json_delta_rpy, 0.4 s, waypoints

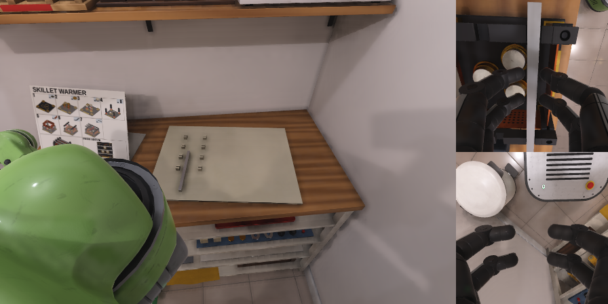R 172 -190 768, 1 0 -100, 0 100 0, 34, tips 19 -25 130, 18 25 131, -18 25 131, -18 -25 130. L 49 714 973, 0 1 -100, -70 -71 0, 17, tips 18 16 147, 18 -17 146, -18 -17 146, -18 17 146. Base. Head 39 46. Camera 92 53 1599, 54 44 -72, 63 -77 0

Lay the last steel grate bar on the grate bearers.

{"right": {"position": {"x": 0.2, "y": 0.3, "z": 0.0}, "rotation": {"roll": 0.1, "pitch": 0.0, "yaw": 0.0}, "thumb": {"thumb_x": 0.0, "thumb_y": 0.1, "thumb_z": 0.0}, "index": {"index_x": 0.0, "index_y": 0.0, "index_z": 0.1}, "middle": {"middle_x": 0.0, "middle_y": 0.0, "middle_z": 0.1}, "ring": {"ring_x": 0.0, "ring_y": 0.1, "ring_z": 0.1}}, "left": {"position": {"x": 35.9, "y": 3.5, "z": 40.0}, "rotation": {"roll": -0.3, "pitch": 0.3, "yaw": -8.6}, "grip": 0.17, "thumb": {"thumb_x": 0.0, "thumb_y": 2.7, "thumb_z": -0.2}, "index": {"index_x": 0.0, "index_y": -1.8, "index_z": -0.1}, "middle": {"middle_x": 0.0, "middle_y": -1.8, "middle_z": -0.1}, "ring": {"ring_x": 0.0, "ring_y": 1.8, "ring_z": 0.0}}, "base": {"forward": -0.1, "left": 0.0, "turn_left": 0.0}, "head": {"pan": -0.1, "tilt": 0.0}}
